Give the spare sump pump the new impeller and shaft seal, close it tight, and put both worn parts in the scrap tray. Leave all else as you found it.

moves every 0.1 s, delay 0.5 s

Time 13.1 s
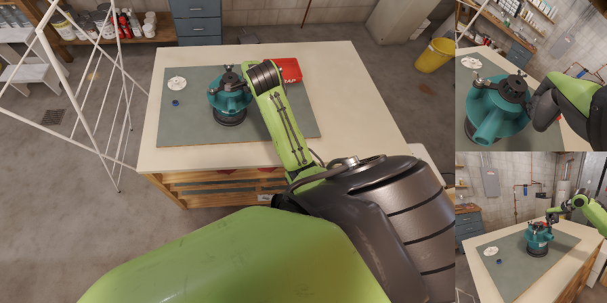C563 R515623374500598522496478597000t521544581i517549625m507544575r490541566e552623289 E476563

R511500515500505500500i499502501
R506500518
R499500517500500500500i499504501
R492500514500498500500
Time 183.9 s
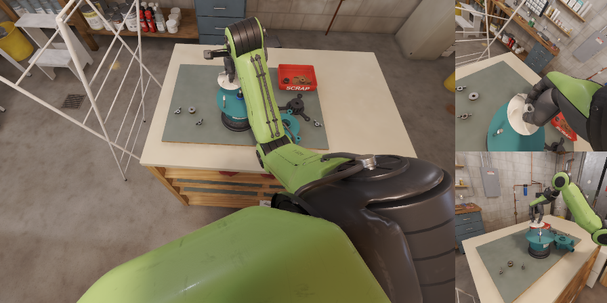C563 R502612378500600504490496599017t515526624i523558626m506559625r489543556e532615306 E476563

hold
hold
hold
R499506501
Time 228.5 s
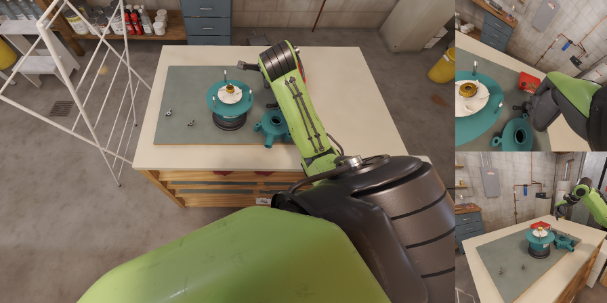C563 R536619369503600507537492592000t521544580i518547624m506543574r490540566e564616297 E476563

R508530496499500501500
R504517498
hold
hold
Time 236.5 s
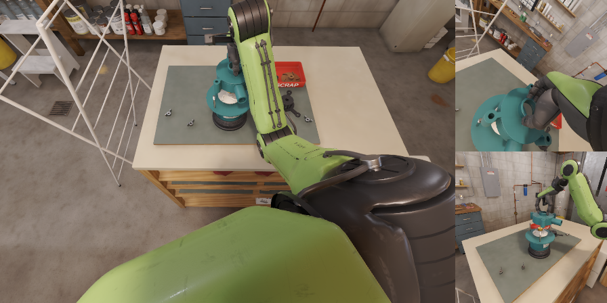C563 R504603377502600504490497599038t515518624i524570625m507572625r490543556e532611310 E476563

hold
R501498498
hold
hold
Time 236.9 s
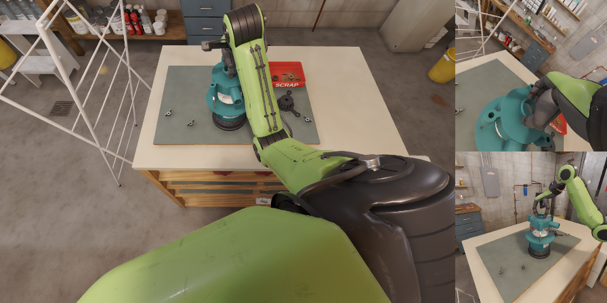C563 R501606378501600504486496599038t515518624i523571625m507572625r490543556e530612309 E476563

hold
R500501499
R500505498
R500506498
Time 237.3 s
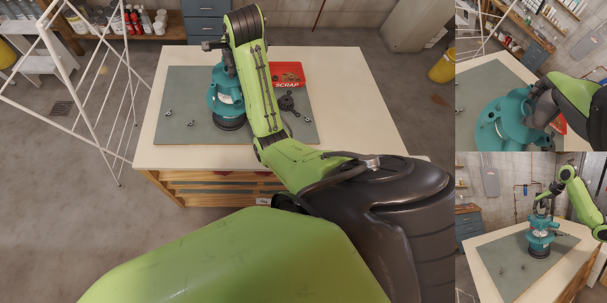C563 R501606378501600504487496599038t515518624i523571625m507572625r490543556e530612309 E476563

R500504499
R500503499
R500503499
hold
hold
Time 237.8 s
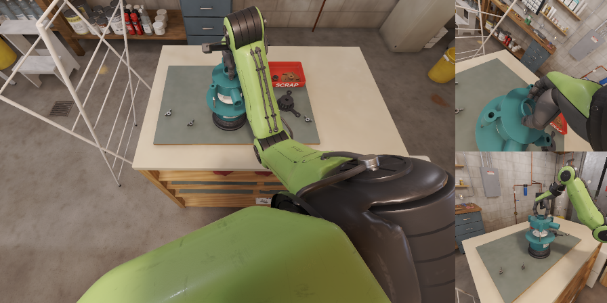C563 R501608377501600504487496599038t515518624i523571625m507572625r490543556e531613308 E476563

hold
hold
hold
R499497499
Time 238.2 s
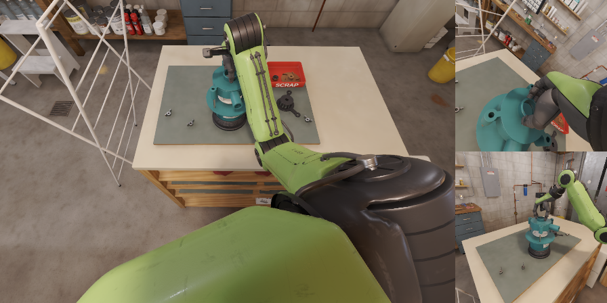C563 R502610377501600504487496599038t515518624i523571625m507572625r490543556e531614306 E476563

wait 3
R500497499
R500501499
R501509499500502501500
R501517499499503502500
R501521499
R500521499500500500500
R500517498
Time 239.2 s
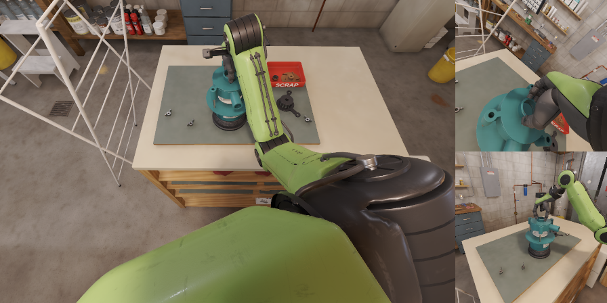C563 R501610377501600504486496599038t515518624i523571625m507572625r490543556e531614306 E476563

R500511498
R500507499500500500500
R500504499
hold
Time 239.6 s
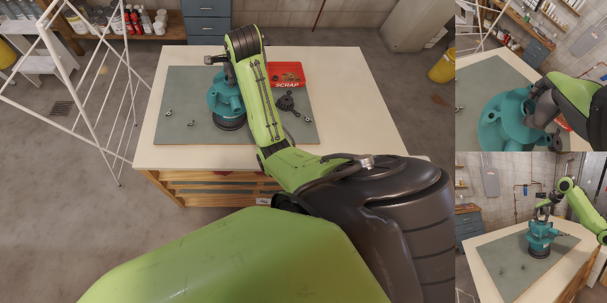C563 R502617378499600503489497599038t515518624i523571625m507572625r490543556e533617303 E476563

hold
hold
R500500499t502523495i499489498m499489497
Rt500502500i500499500m500499500
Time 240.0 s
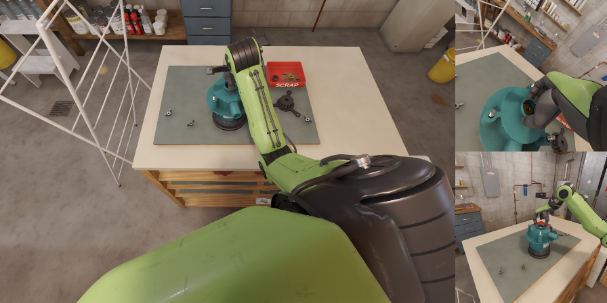C563 R502623378499600504488496599038t515518624i523571625m507572625r490543556e534619300 E476563

Rt500499500i500501500m500501500
R500498499t500498500i500502500m500502500
R500491499t500497500i499503500m500503500
R502484500500501500500t500493500i500506500m500506500r500499502
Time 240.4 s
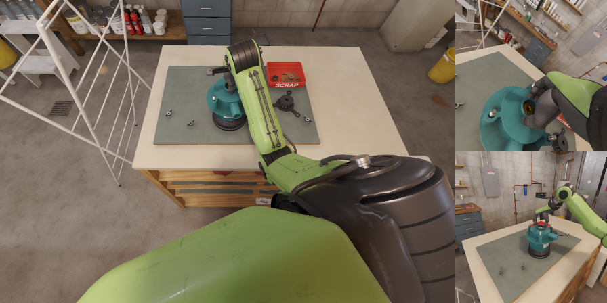C563 R502624378499600503488497599038t515519624i523571625m507572625r490543556e534619299 E476563

R512482503500506500500t500488500i500515500m500514500r500499505
R524485507500511500500t500486500i500516500m500516500r500499505
R535491510500514499500t500491500m500510500r500499506
R540496511500516499500r500499505
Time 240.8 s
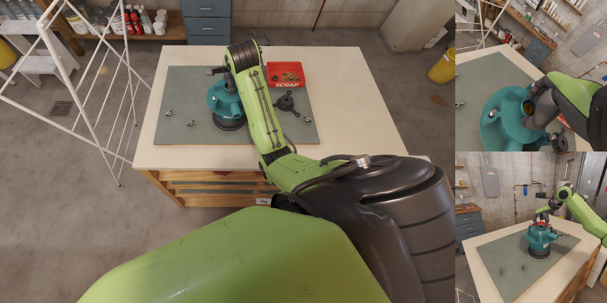C563 R502623377499600503488497599043t515516624i524574626m506575626r490543556e534619300 E476563

R542499511500518500500r500499504
R542500511500518500500
R542502511501517499500r500500501
R542507511501517499500
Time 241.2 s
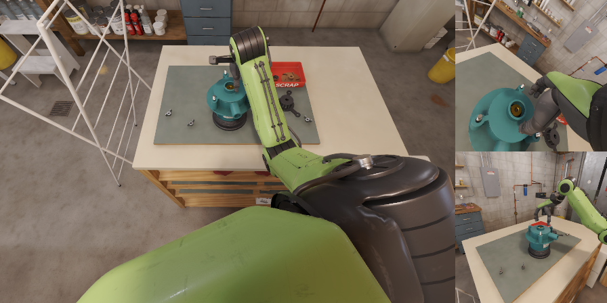C563 R508617379500600504499496600072t514503625i523590626m507591626r490541561e537616304 E476563

R541517511500516499500
R539527510500514499500
R536534510500512500500
R534537509500511500500
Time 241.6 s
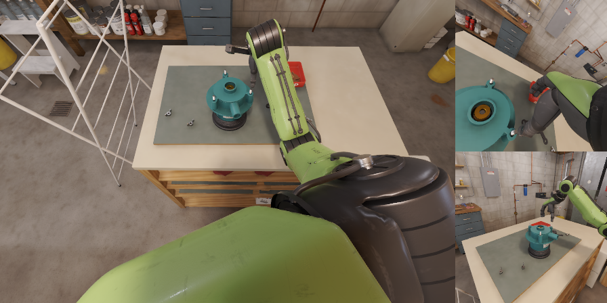C563 R525616384501600503524496597076t514501624i523592626m507592626r490540565e548613307 E476563

R532539508501509500500
R531540507501507500500
R530540507500506500500
R527538507500506501500
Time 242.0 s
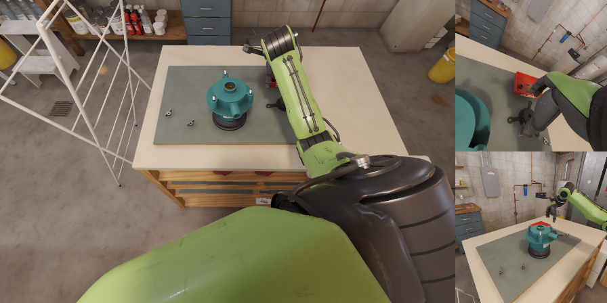C563 R542625389503600503545496589076t514501624i523592626m507592626r490540566e559611306 E476563

R523534506500504501500
R518526504500503500500
R511514502
hold
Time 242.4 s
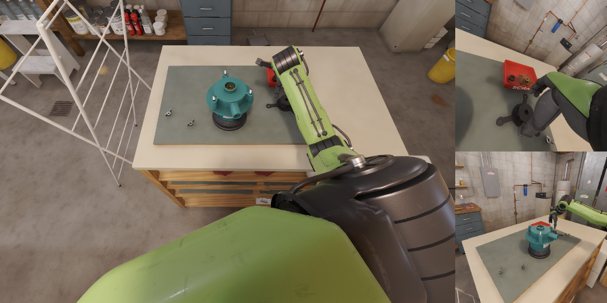C563 R555641392503600503556496583076t514501624i523592626m507592626r490540566e565611302 E476563

R500500500501500500500
hold
hold
R500499500
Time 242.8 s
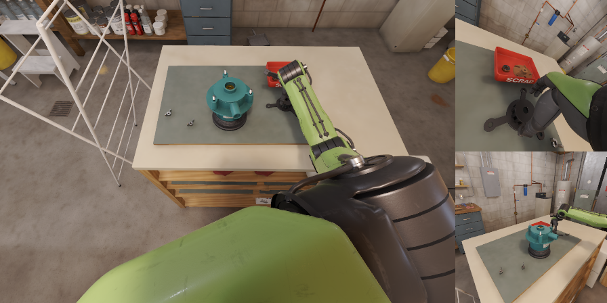C563 R564655395502600502560497580076t514501624i523592626m507592626r490540566e567611301 E476563

hold
hold
R500500501
hold
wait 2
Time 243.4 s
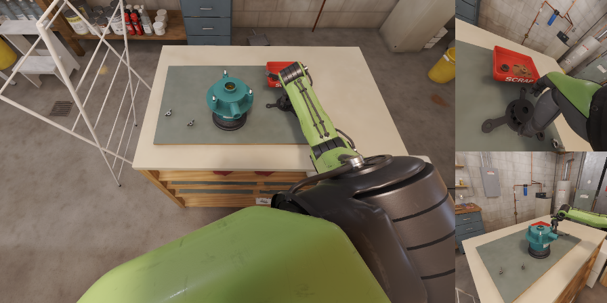C563 R564655395502600503560497580076t514501624i523592626m507592626r490540566e567611301 E476563

R500508500500498500500t501504500i500497500m500496500
R500516501500496500500i500496500m500495500
R500518500500496500500t500504500m500495500
R500514500500497500500t500505500i500496500m500495500
R500508500i500496500m500495500
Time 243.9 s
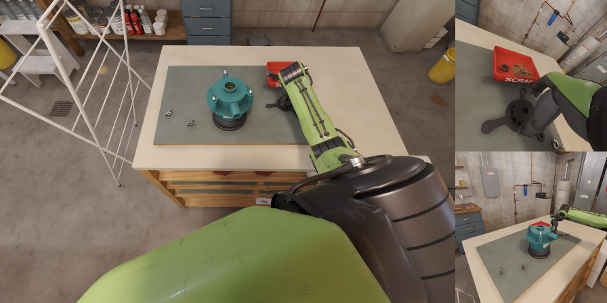C563 R564655395502600503560497580076t514501624i523592626m507592626r490540566e567611301 E476563

Rt500504500i500496500m500495500
Rt500504500i501496500m500495500
Rt500504500i501496500m500494500
Rt500504500i500495500m500494500
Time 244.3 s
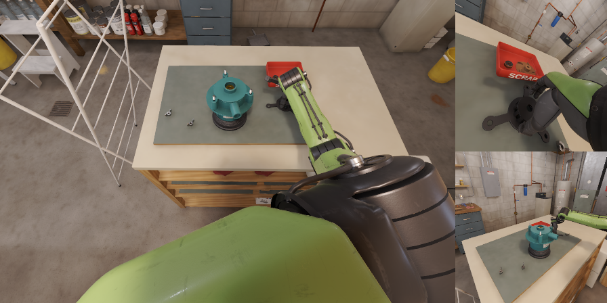C563 R564661395502600503557496582068t515505624i523588626m507587626r490540566e566612300 E476563

Rt500499500i500495500m500500499
Ri500495500
Ri500495500
Rt500506500i500498500m500497500
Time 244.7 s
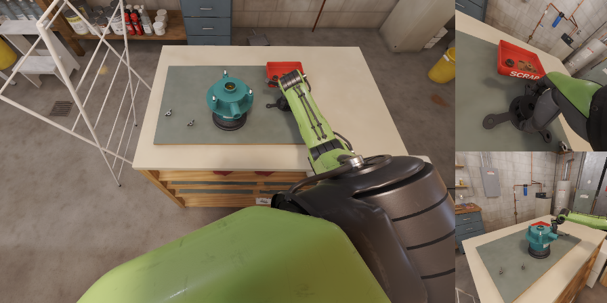C563 R564662395502600503556497583057t515510624i524583626m506580626r490540566e566612300 E476563

Rt501519498i499493499m500492499r500500498
Rt502529495i499488497m499487497r500500497
Rt502530494i498486497m499486496r500500497
Rt502530494i498484497m500484496r500500497
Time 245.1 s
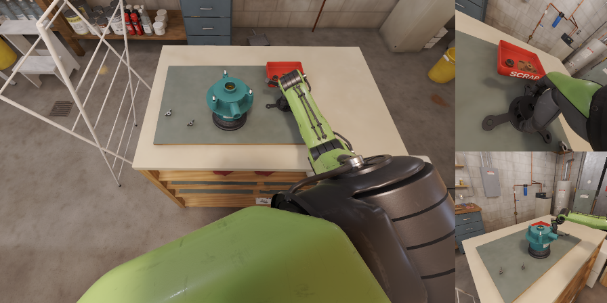C563 R564662395502600503556497583055t515509624i524578626m506580625r490540566e566612300 E476563

Rr500500497
R499499500r500500497
R499495500500501500500r500500497
R499490500500502500500
R500485500500503500500r500501498
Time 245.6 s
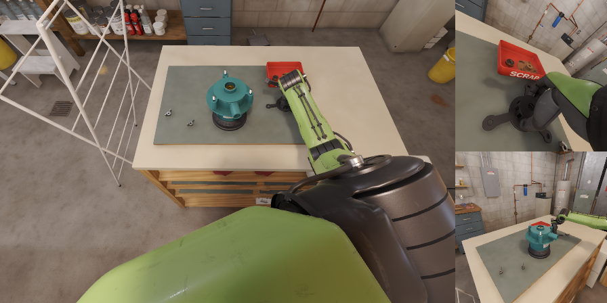C563 R564662395502600503556497583049t515513624i524577625m506578625r490540563e566613300 E476563

R500481500500504500500
R498471500500504499500
R496463499500503499500r500501499
R492456497500502499500
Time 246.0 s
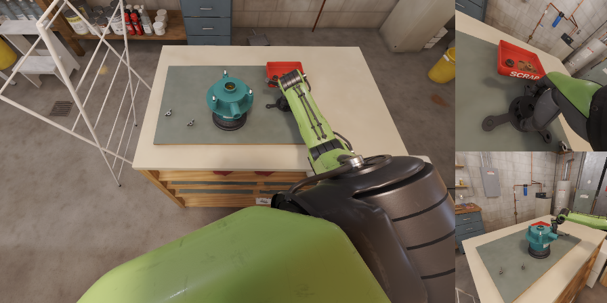C563 R564662395502600503556497582049t515512624i524576625m506577625r490540559e566612300 E476563

R487453496500502499500
R484451496r499501499
R483452495500499500500
R481452495500497500500
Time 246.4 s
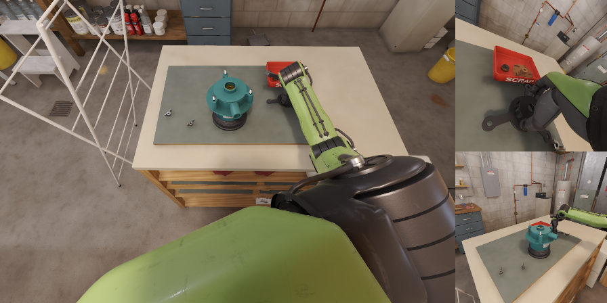C563 R564653395502600503560496580049t515512624i524576625m506577625r490541557e567611302 E476563

R479454494500496500500
R472460492500492501500
R464469490500489501500
R457481489500485501500
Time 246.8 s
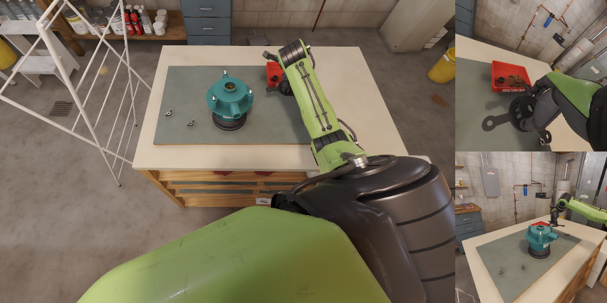C563 R559634394503600503563495578049t515512624i524576625m506577625r490542556e567608305 E476563

R454492488500483502500
R453498487500483502500
R454500487500483502500
R454500487500483502500
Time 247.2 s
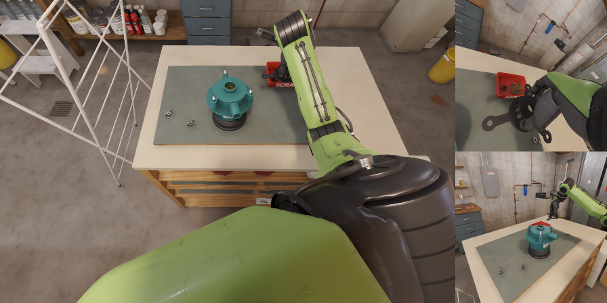C563 R550616391503600504557495582049t515512624i524576625m506577625r489543556e563605311 E476563

R453500488500482502500
R454500488500483502500
R456501488500484502500
R464505490500487502500
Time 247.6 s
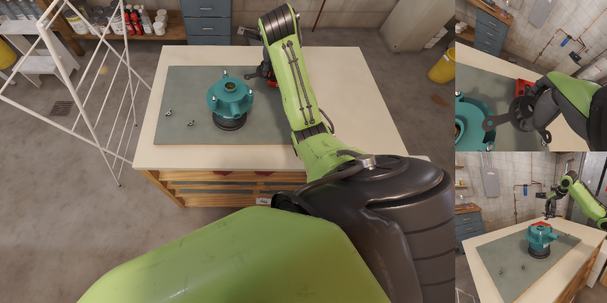C563 R532610386500600505537496593049t515512624i524576625m506577625r489543556e553609311 E476563

R475509493500490501500
R487507497
R495503499
hold
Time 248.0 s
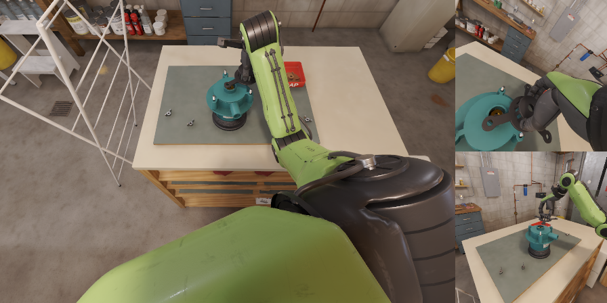C563 R513610381496600504513496599049t515512624i524576625m506577625r489543556e541613308 E476563

hold
R500499500500500500500
hold
R500502500
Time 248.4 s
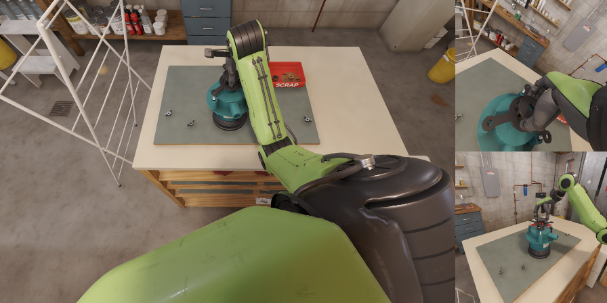C563 R502613378494600504498496600049t515512624i524576625m506577625r489543556e533615305 E476563

R500506501500501501500
R500508501500502501500
R500507501
R500506500
R500505500500500500500
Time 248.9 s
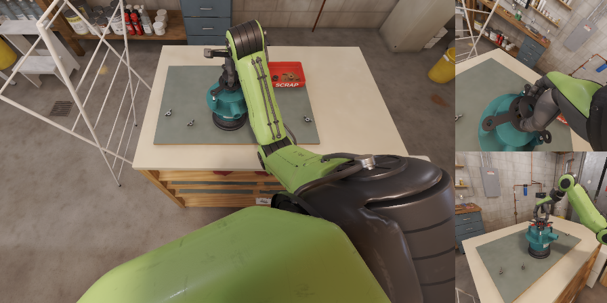C563 R502613378494600504498496600049t515512624i524576625m506577625r489543556e533615305 E476563

R500504500
hold
hold
hold
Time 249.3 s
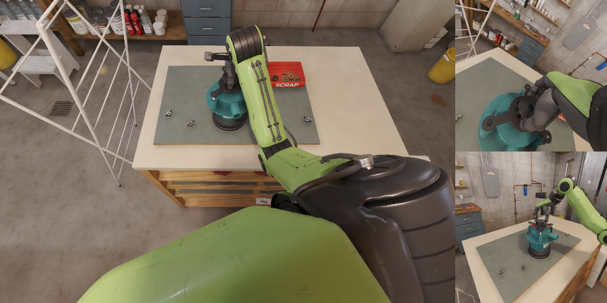C563 R502616379493600504500496600049t515512624i524576625m506577625r489543556e534616304 E476563

R499505499500498499500
R499509499500497498500
R499509500
R499506500
R499504500500499500500
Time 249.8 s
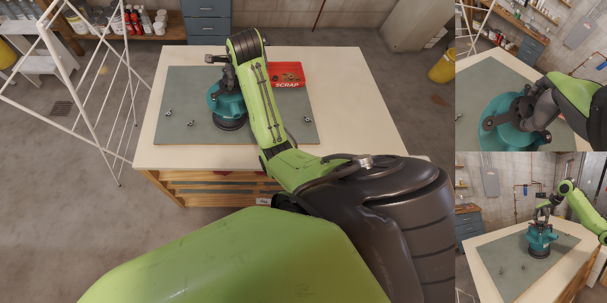C563 R502617379493600504500496600049t515512624i524576625m506577625r489543556e534617303 E476563

hold
R500500500
hold
R500500500500500500500t500523496i499489498m500489497
